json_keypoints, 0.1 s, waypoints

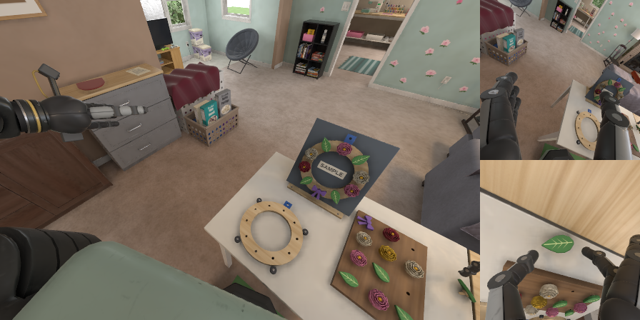R 432 -647 49, -7 17 -98, -97 -23 3, 70, tips 0 -45 145, 23 102 129, 0 43 147, -23 103 129. L 395 446 465, 88 -21 -43, -6 -94 34, 126, tips 0 76 145, 23 -74 147, 0 -74 147, -23 -74 147. Base. Camera 126 26 709, 64 23 -73, 34 -94 0
{"right": {"points": [441.1, -666.9, 166.7, 476.3, -636.4, 47.3, 388.6, -656.8, 50.2], "thumb": [0.0, -44.6, 145.1], "index": [23.0, 102.4, 129.3], "middle": [0.0, 43.2, 146.7], "ring": [-23.0, 102.6, 129.3]}, "left": {"points": [289.2, 471.2, 516.5, 390.4, 377.3, 490.3, 399.3, 514.4, 440.6], "thumb": [0.0, 75.8, 144.9], "index": [23.0, -74.1, 146.5], "middle": [0.0, -74.1, 146.5], "ring": [-23.0, -74.1, 146.5]}, "base": [0.0, 0.0, 0.000]}

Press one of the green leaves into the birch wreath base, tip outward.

{"right": {"points": [445.4, -664.8, 149.5, 478.2, -634.9, 29.2, 391.1, -657.3, 33.6], "index": [23.0, 102.5, 128.9], "middle": [0.0, 42.8, 146.8], "ring": [-23.0, 102.9, 129.2]}, "left": {"points": [289.4, 471.5, 516.2, 390.6, 377.6, 490.1, 399.5, 514.7, 440.4]}, "base": [0.2, 0.3, 0.000]}
